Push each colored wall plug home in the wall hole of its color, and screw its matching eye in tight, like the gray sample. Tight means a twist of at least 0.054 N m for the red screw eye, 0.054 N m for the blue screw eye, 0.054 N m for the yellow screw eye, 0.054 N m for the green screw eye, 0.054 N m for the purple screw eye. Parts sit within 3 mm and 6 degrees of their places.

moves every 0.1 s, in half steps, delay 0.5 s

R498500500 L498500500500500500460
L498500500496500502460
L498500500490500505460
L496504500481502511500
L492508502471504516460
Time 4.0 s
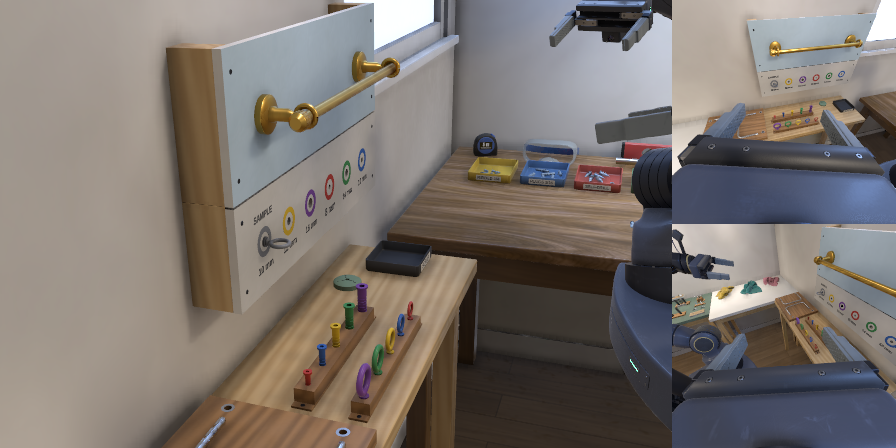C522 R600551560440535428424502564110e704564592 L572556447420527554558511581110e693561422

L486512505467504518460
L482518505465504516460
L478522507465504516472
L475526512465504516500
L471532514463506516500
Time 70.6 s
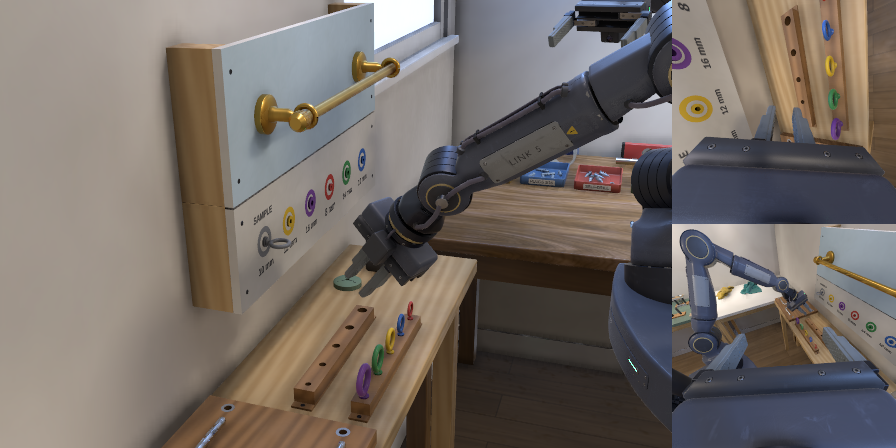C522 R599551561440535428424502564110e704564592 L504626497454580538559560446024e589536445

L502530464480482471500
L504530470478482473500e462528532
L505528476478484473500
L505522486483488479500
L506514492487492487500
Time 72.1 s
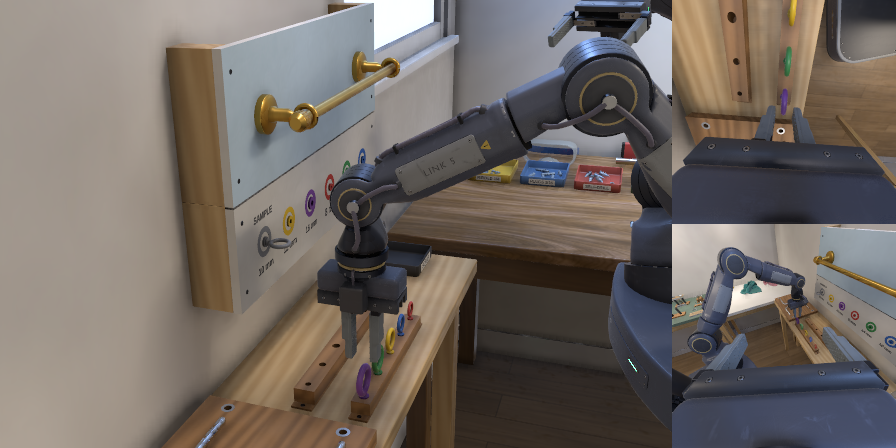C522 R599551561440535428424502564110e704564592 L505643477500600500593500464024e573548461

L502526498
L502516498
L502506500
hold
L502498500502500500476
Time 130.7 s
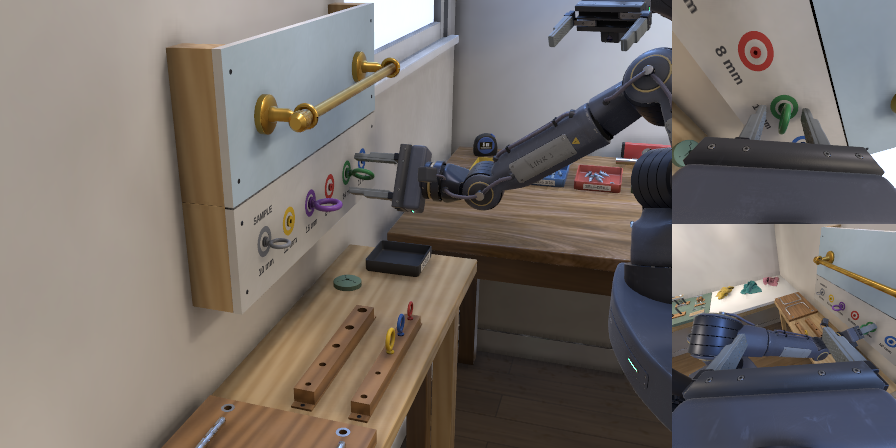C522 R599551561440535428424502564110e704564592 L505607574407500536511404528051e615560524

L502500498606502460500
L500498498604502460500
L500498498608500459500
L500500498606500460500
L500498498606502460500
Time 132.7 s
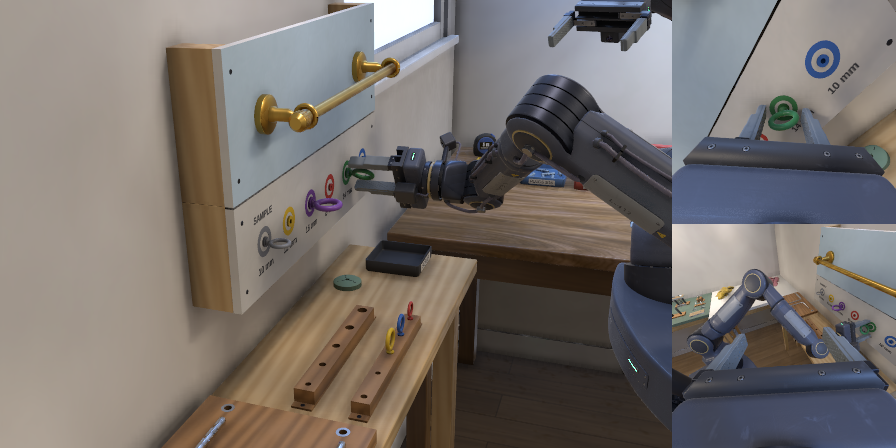C522 R599551561440535428424502564110e704564592 L504607574407500535521580556051e567564488

L502500500598500462460
L500498498563500476500
L502498498525500490461
hold
hold
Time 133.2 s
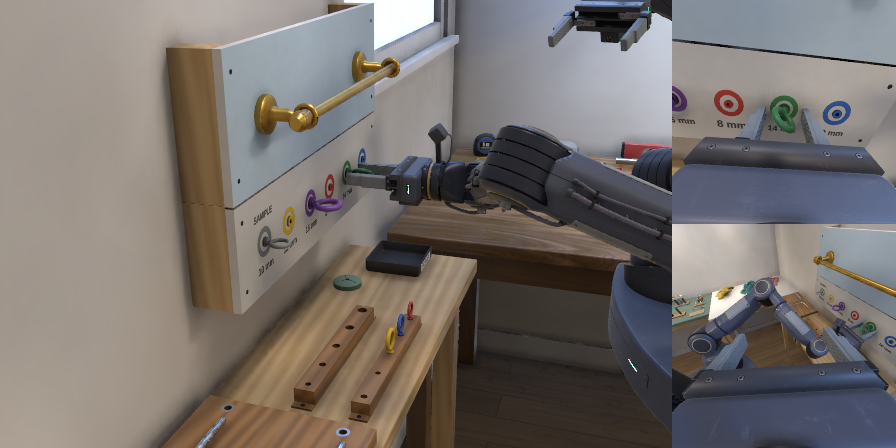C522 R599551561440535428424502564110e704564592 L505607574407500536536488593051e557577481

hold
hold
hold
L502498498457500517500
L502498498414500533500
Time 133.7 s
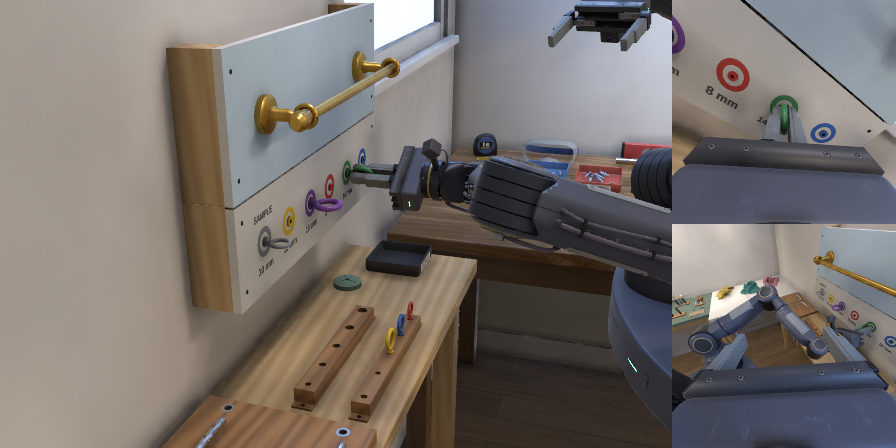C522 R599551561440535428424502564110e704564592 L504607574407500536531450581008e553586478

L502498498394500542500
L502498498394500540500
L502498498392500543500
L502498500394500540500
L502498500396500540500
L502498500394502540500
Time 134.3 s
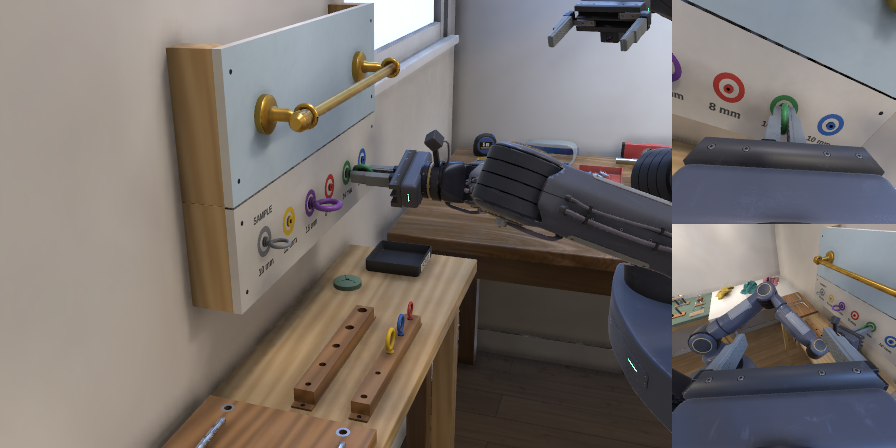C522 R599551561440535428424502564110e704564592 L504607574407500536535490593008e557577481

L502498500392502541500
L502498500392500541500
L502498500392500543500
L502500500394502540500
L502500500396502538500
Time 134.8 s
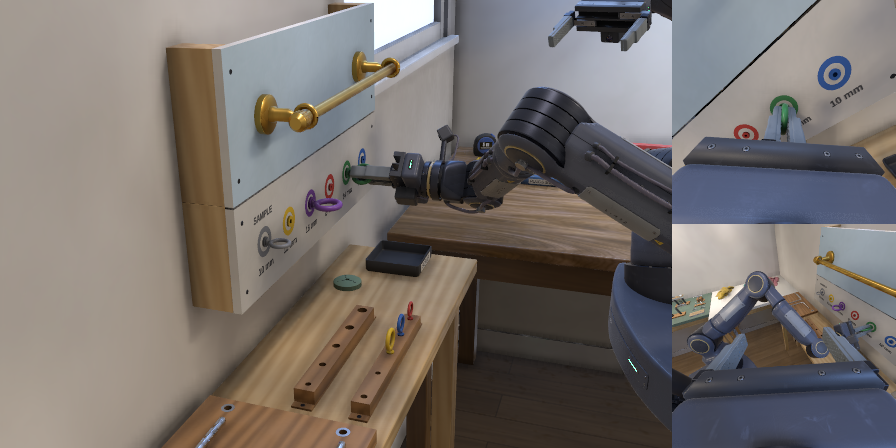C522 R599551561440535428424502564110e704564592 L504607574406500535523575562008e565566487

L502500500396500540500
L502500500394500540500
L502500500392500541500
L502500500392500541500
L502500500392500541500
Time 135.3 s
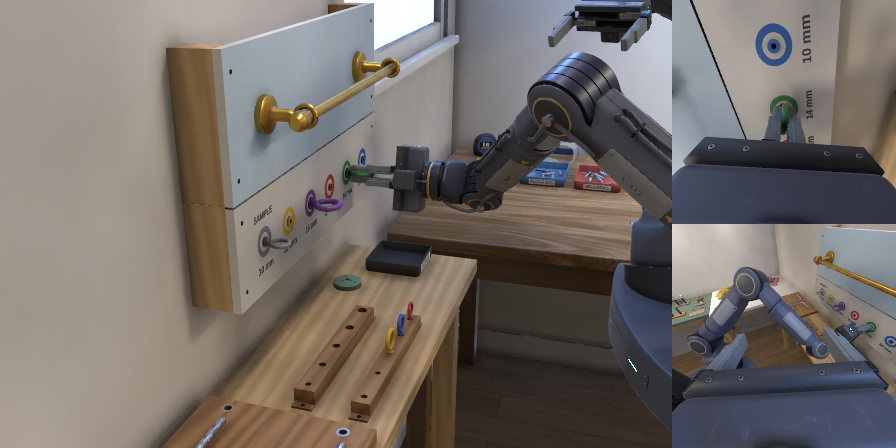C522 R599551561440535428424502564110e704564592 L504607574407500536485591460008e578556497

L502500500392500541500
L502500500392500541500
L502500500396500540500
L502500498392500541500
L502500498394500540500
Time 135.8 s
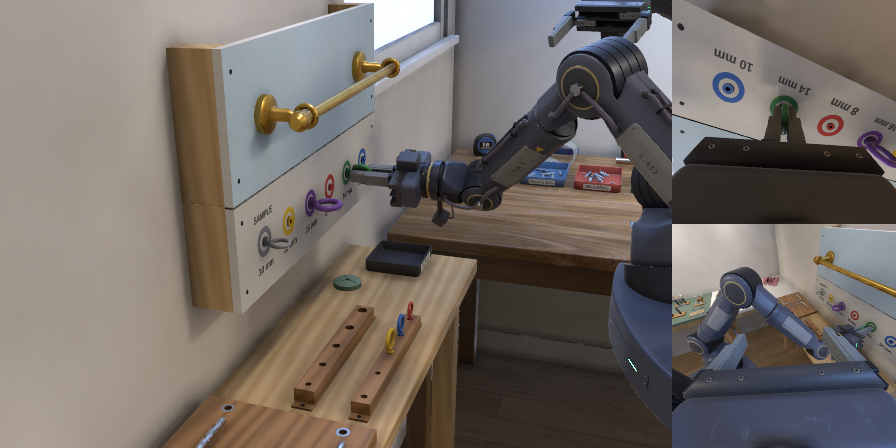C522 R599551561440535428424502564110e704564592 L504607574407500536465520408008e588554504

L502500498392500541500
L502500498394500540500
L502500498396500540500
L502500498394500542500
L502500498392500543540
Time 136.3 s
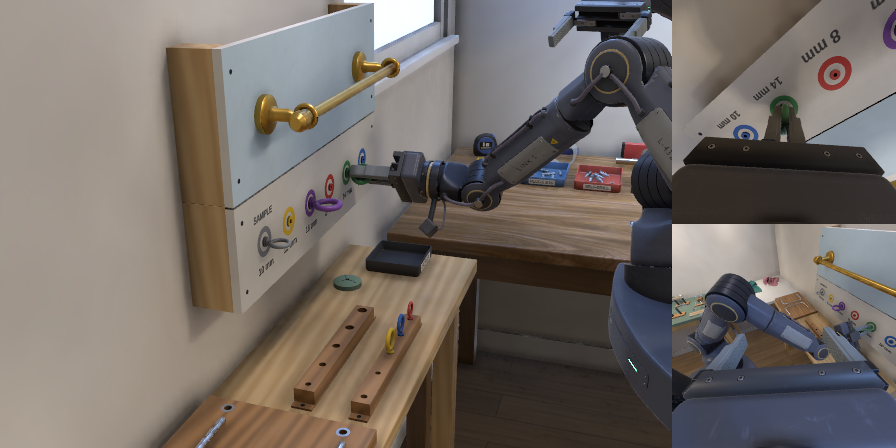C522 R599551561440535428424502564110e704564592 L504607574407500536479418446008e603554515

L502500498394500540540
L502498498408500536540
L502498498481500509540
L502500498559500478533
L498500496600500462500
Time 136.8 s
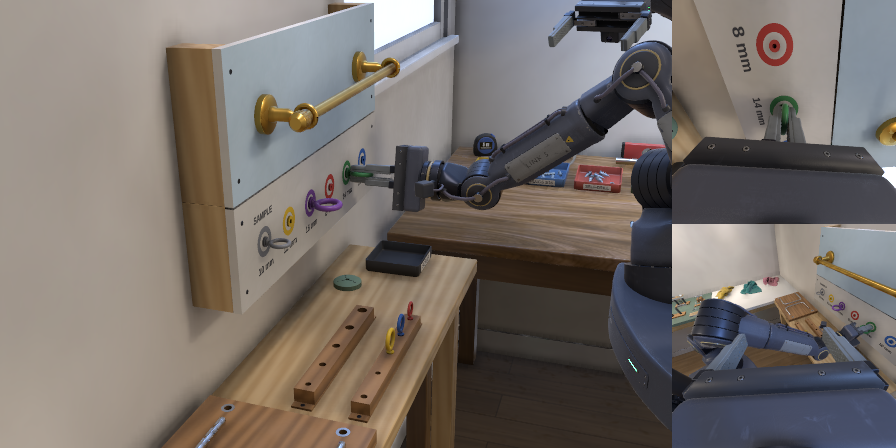C522 R599551561440535428424502564110e704564592 L504607575407500536515409539008e617562526

L498500496606500460500
L500498498606500460500
L502498500606500460500
L502498500608500459500
L500498498606502460500
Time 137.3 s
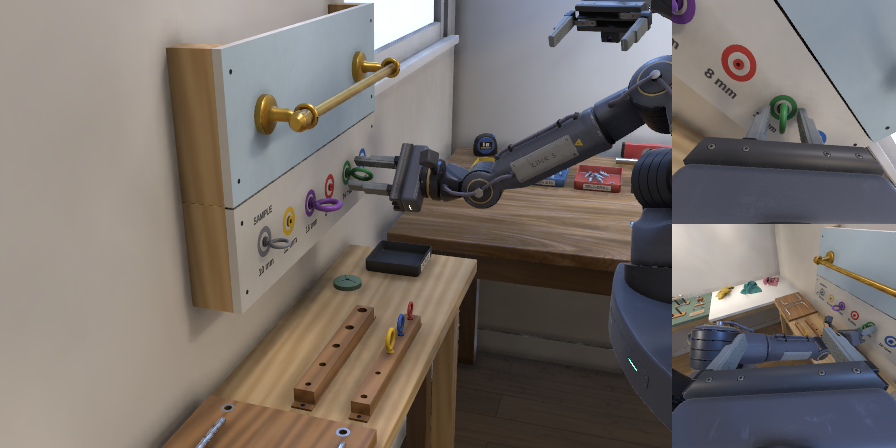C522 R599551561440535428424502564110e704564592 L504607575407500536524424561046e620564528

L500498496606502460500
L500498496608500457500
L502500498606500460500
L502498500606500460500
L502500498604502460500
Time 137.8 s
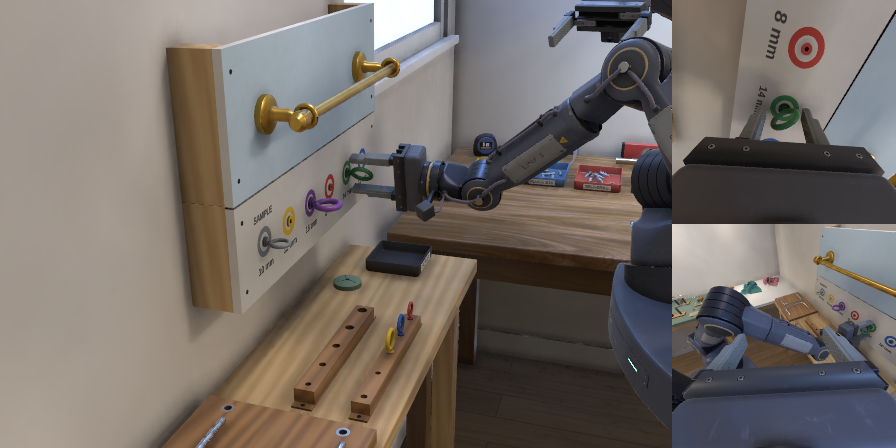C522 R599551561440535428424502564110e704564592 L504607575406500535489405470050e606556518

L500498498608502459500
L500498498606500460500
L500498498606500460500
L502498498608500459500
L502500498606500460500
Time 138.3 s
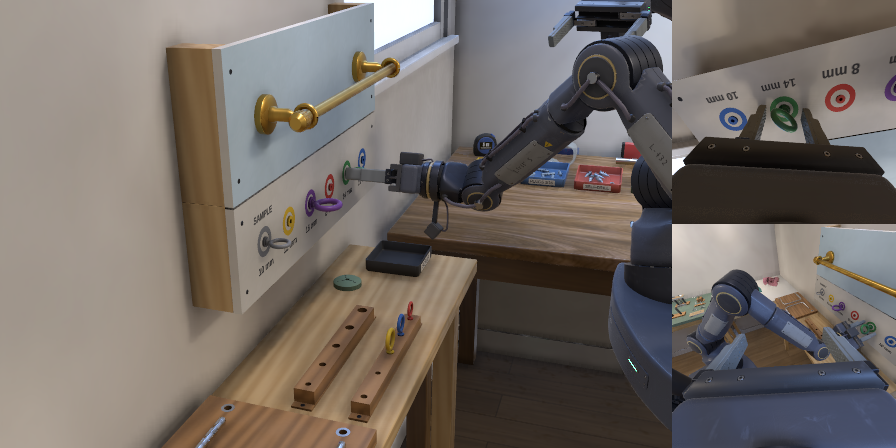C522 R599551561440535428424502564110e704564592 L504607575406500535465480408050e593553508

L502500498606500460500
L500498498608500459500
L500498498608500459500
L502498498606500462500
L502500498606500462500
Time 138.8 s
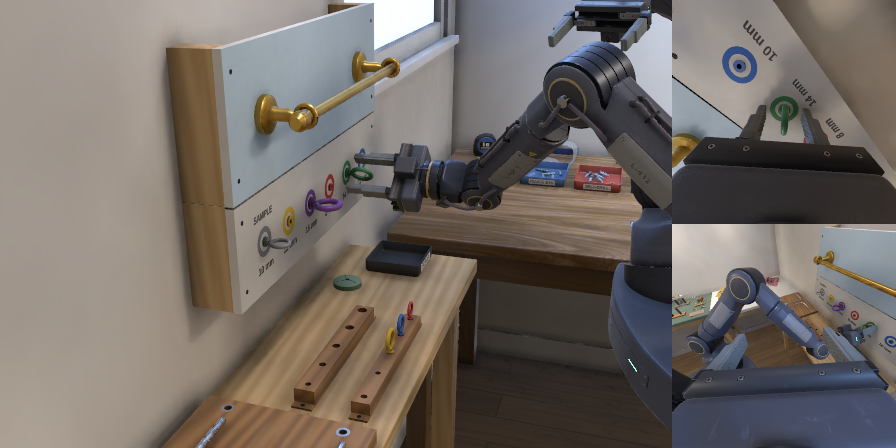C522 R599551561440535428424502564110e704564592 L504607575407500535480582446050e578557496

L502500498606502462500
L500498498606502460500
L502498498606500460500
L502498498608500459500
L502498498608500459460
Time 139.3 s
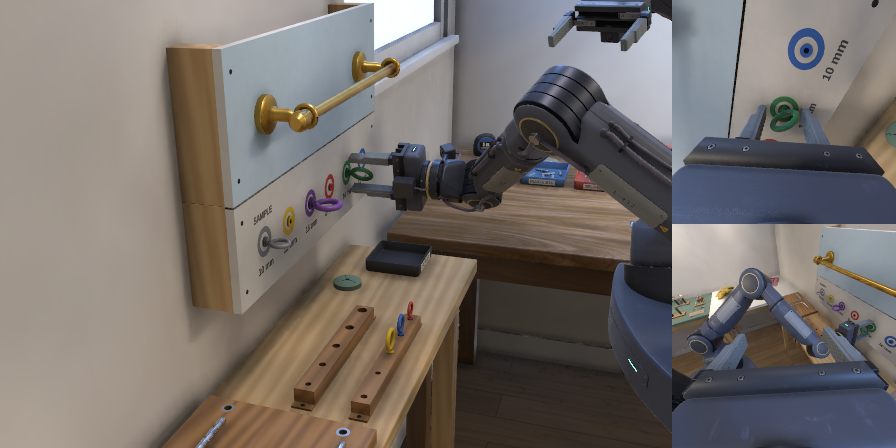C522 R599551561440535428424502564110e704564592 L504607575406500535512595530050e569563490

L500498498608500459460
L502498498598500464460
L502498498563500476500
L502498498524500493460
L502498498504500500471
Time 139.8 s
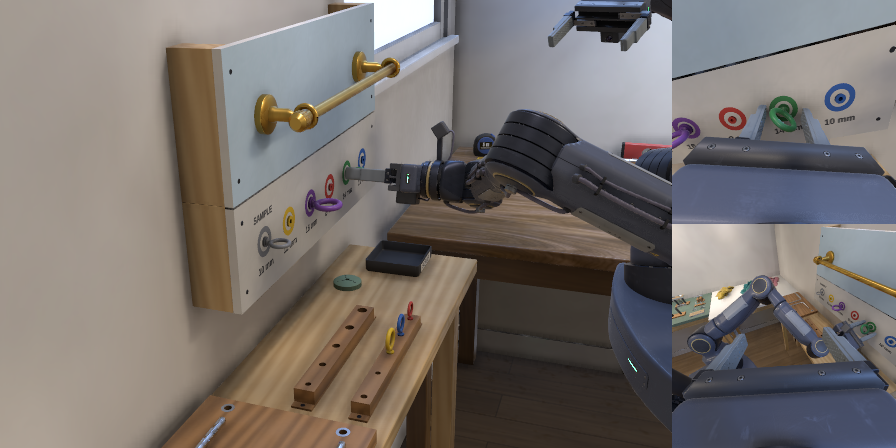C522 R599551561440535428424502564110e704564592 L504607575407501536535520591050e559575482

hold
hold
hold
hold
L502498498459500517500
